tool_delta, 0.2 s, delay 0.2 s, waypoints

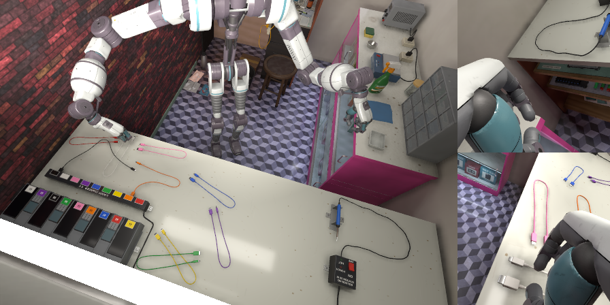R -535 1066 699, 1 99 12, 90 4 -43, 10, tips 24 37 134, 26 80 135, 9 54 92. L 668 903 690, 1 100 0, -54 0 84, 2, tips 24 -42 133, 27 -75 135, 9 -54 93. Base. Camera 1102, 4 86 50, 100 -5 0

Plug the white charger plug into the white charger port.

R493501494499500500501t500499500i500500500m500500500 L501500498500501500501t500500500i500501500m500500501 B500500500
